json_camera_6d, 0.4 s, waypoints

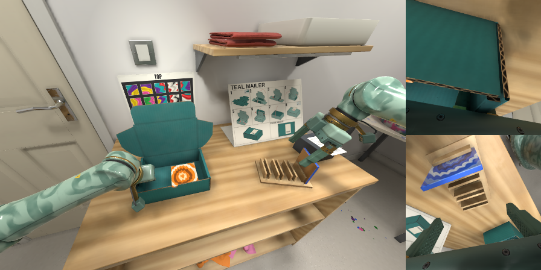R 319 50 452, -40 68 61, -24 56 -79, 110. L -218 161 500, -12 38 92, -97 14 -18, 9. Base. Head -15 36. Camera 445, 0 -81 -59
{"right": {"position": [0.319, 0.050, 0.452], "rotation": [0.884, 0.464, 0.066, -0.237, 0.564, -0.791], "gripper": 0.110}, "left": {"position": [-0.218, 0.161, 0.500], "rotation": [0.194, 0.916, -0.351, -0.974, 0.137, -0.181], "gripper": 0.009}, "base": [0.000, 0.000, 0.000], "head": [-0.260, 0.629]}

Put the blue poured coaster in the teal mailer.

{"right": {"position": [0.381, 0.049, 0.456], "rotation": [0.903, 0.393, 0.170, -0.101, 0.582, -0.807], "gripper": 0.110}, "left": {"position": [-0.219, 0.163, 0.502], "rotation": [0.193, 0.923, -0.334, -0.974, 0.138, -0.179], "gripper": 0.008}, "base": [0.000, 0.000, 0.000], "head": [-0.259, 0.629]}
